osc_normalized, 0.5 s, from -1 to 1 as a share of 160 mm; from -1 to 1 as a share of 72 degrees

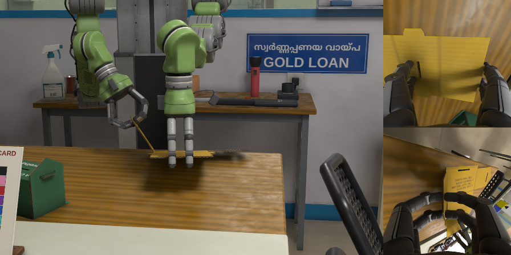R 455 -12 89, 28 52 -81, -17 85 49, 0, tips 19 -13 129, 18 2 127, -18 2 127, -18 -13 128. L 696 103 80, 7 1 -100, 100 2 7, 126, tips 18 74 147, 18 -74 146, -18 -74 147, -18 74 146. Base. Camera 1882 120 442, -97 1 -25, 1 100 -1

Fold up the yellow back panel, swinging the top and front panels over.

[0.138, 0.006, -0.067, 0.002, 0.190, 0.001, 1.00, 0.000, 0.000, 0.000, 0.006, 0.000, 0.000, 0.000, 0.006, -0.006, 0.000, 0.000, 0.000, -0.057, -0.002, 0.029, -0.001, -0.020, 0.001, -1.00, 0.000, 0.000, 0.000, 0.000, 0.000, 0.000, 0.000, 0.000, 0.000, 0.000, 0.000, 0.000, 0.000, 0.000, 0.000]
